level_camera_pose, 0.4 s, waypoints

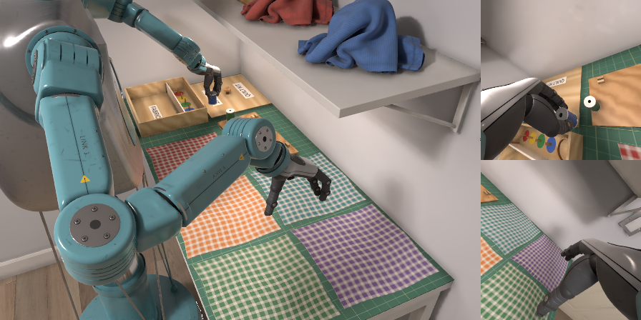R 88 557 607, 0 100 0, 91 0 41, 96, tips 15 -12 123, 21 106 124, 4 106 125. L -124 669 1312, 0 100 0, -50 0 -87, 23, tips 15 -25 124, 21 -61 126, 4 -65 125. Base. Camera 1587, -2 59 80, 100 4 0
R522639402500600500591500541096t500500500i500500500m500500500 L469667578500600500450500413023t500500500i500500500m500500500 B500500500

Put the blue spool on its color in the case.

L445668599499600499479499402008t501488497i499509497m500502499
